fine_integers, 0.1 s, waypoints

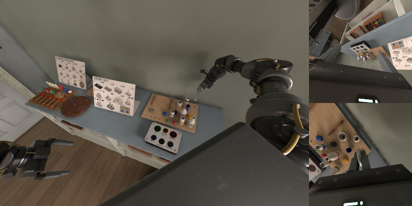R 527 -654 226, 28 9 -96, 31 -95 1, 9. L 389 249 319, -7 -57 -82, 99 -13 0, 110. Base. Camera 120 -36 815, 58 -29 -76, -45 -89 0
52708,-65432,22579,-30290,-4795,-4563,927,38926,24859,31934,20040,17571,-6312,11000,0,0,0

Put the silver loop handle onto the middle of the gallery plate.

51230,-61586,26600,-29868,-6286,-4494,39,38809,24923,31932,20083,17522,-6308,11000,-2,0,-13
